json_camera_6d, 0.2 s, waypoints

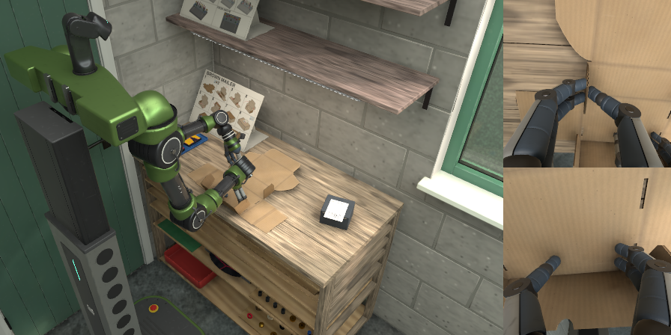R -80 143 2057, 1 78 62, 70 44 -56, 80, tips 0 -49 146, 12 48 147, -12 48 147. L -77 -22 2181, 9 72 69, 70 45 -56, 0, tips 0 6 144, 12 -7 147, -12 -7 146. Camera 2274, 0 -78 -62
{"right": {"position": [-0.080, 0.143, 2.057], "rotation": [0.718, -0.437, 0.542, 0.696, 0.444, -0.564], "gripper": 0.080, "thumb": [0.000, -0.049, 0.146], "index": [0.012, 0.048, 0.147], "middle": [-0.012, 0.048, 0.147]}, "left": {"position": [-0.077, -0.022, 2.181], "rotation": [0.710, -0.533, 0.459, 0.698, 0.450, -0.557], "gripper": 0.000, "thumb": [0.000, 0.006, 0.144], "index": [0.012, -0.007, 0.147], "middle": [-0.012, -0.007, 0.146]}}

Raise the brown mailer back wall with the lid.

{"right": {"position": [-0.080, 0.152, 2.063], "rotation": [0.718, -0.437, 0.542, 0.696, 0.449, -0.560], "gripper": 0.080, "thumb": [0.000, -0.051, 0.146], "index": [0.012, 0.051, 0.147], "middle": [-0.012, 0.041, 0.147]}, "left": {"position": [-0.090, -0.017, 2.167], "rotation": [0.686, -0.650, 0.327, 0.694, 0.449, -0.562], "gripper": 0.000, "thumb": [0.000, -0.021, 0.126], "index": [0.012, 0.017, 0.133], "middle": [-0.012, 0.016, 0.133]}}
